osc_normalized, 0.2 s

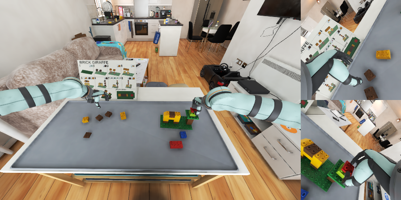R 559 -241 130, 1 6 -100, 100 -10 0, 16, tips 14 19 91, 14 58 92, 5 37 55. L 623 282 123, 0 0 -100, -93 37 0, 55, tips 12 -5 104, 18 -73 106, 3 -74 105. Base. Head 0 31. Camera 189 0 553, 73 0 -68, 0 -100 0

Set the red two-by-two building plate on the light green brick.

[-0.001, -0.003, -0.040, 0.011, 0.002, 0.000, 0.96, 0.000, 0.000, 0.000, 0.000, 0.000, 0.000, 0.000, 0.000, 0.000, -0.001, -0.002, 0.001, 0.000, 0.000, 0.000, -0.37, 0.000, 0.000, 0.000, 0.000, 0.000, 0.000, 0.000, 0.000, 0.000, 0.000, 0.000, 0.000, 0.000, 0.000]
